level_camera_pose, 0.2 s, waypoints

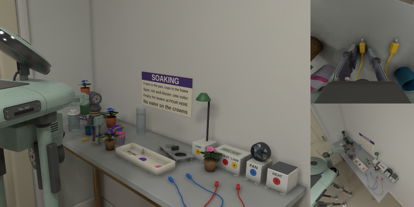R -337 581 1559, 0 100 0, -81 -1 58, 29. Base. Camera 603, 0 23 97, 100 0 0
R416645640500600500419499558029 B500500500

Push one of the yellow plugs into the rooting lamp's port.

R416645640500600500419499558000
